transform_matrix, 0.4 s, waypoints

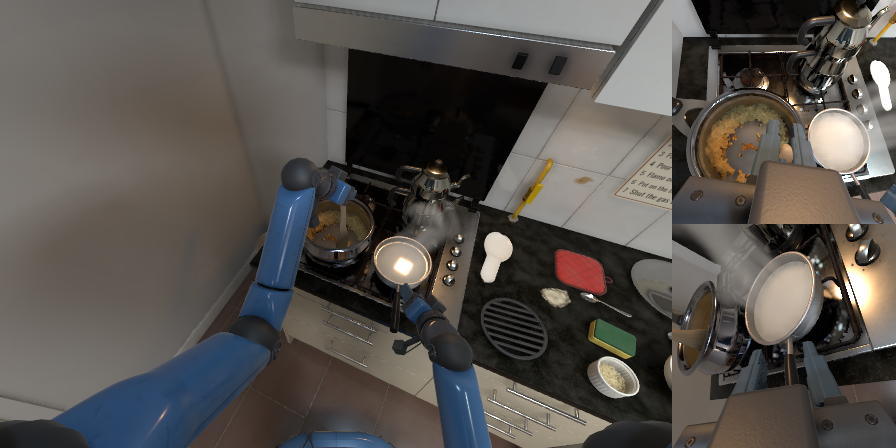R 463 -197 201, 82 8 -57, -32 -76 -56, 42. L 672 -31 366, 54 -45 -71, -64 -77 0, 14. Base. Head 0 50. Camera 107 0 911, 64 0 -77, 0 -100 0
right matrix: 0.478 -0.324 0.817 0.463 -0.645 -0.760 0.077 -0.197 0.596 -0.563 -0.572 0.201; gripper: 0.042
left matrix: 0.545 -0.639 0.543 0.672 -0.454 -0.769 -0.450 -0.031 0.706 -0.001 -0.709 0.366; gripper: 0.014
base: 0.000 0.000 0.000
head: 0.001 0.872

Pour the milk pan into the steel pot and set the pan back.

right matrix: 0.478 -0.323 0.817 0.463 -0.645 -0.760 0.077 -0.197 0.596 -0.564 -0.572 0.201
left matrix: 0.544 -0.639 0.544 0.703 -0.448 -0.770 -0.455 -0.073 0.709 0.003 -0.705 0.366; gripper: 0.000
head: 0.004 0.871
